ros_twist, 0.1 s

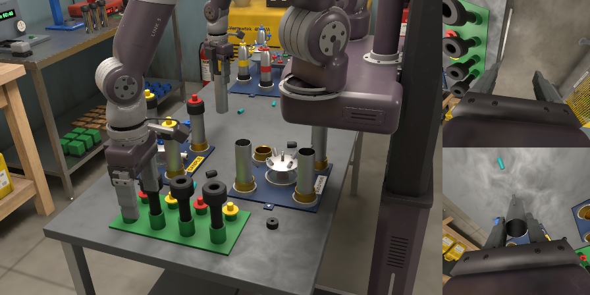R 462 -268 179, 1 0 -100, -92 39 -1, 43. L 304 472 230, 0 0 -100, -11 99 0, 74. Base. Camera -102 1000 681, 36 -80 -48, -92 -38 -6

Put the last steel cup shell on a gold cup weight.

right_twist: {linear: {x: -0.077, y: 0.072, z: 0.010}, angular: {x: -0.02, y: 0.00, z: -0.72}}
right_gripper: {position: 0.037}
left_twist: {linear: {x: 0.006, y: 0.001, z: -0.002}, angular: {x: 0.00, y: 0.00, z: 0.00}}
left_gripper: {position: 0.074}
cmd_vel: {linear: {x: 0.000, y: 0.000}, angular: {z: 0.00}}
